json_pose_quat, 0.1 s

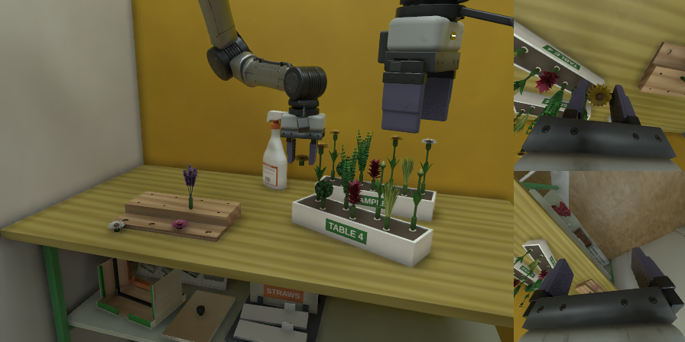R 605 57 386, 0 0 -100, 0 -100 0, 94. L 260 355 218, 0 0 -100, -93 -37 0, 39. Base. Camera 753 -421 454, -60 74 -28, 78 63 1
{"right": {"position": [0.605, 0.057, 0.386], "rotation": [0.000, -1.000, 0.000, 0.000], "gripper": 0.094}, "left": {"position": [0.260, 0.355, 0.218], "rotation": [0.001, 0.827, -0.562, -0.001], "gripper": 0.039}, "base": [0.000, 0.000, 0.000]}

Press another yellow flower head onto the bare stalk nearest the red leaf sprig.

{"right": {"position": [0.605, 0.057, 0.387]}, "left": {"position": [0.297, 0.389, 0.241], "rotation": [0.000, 0.828, -0.561, -0.001], "gripper": 0.038}}
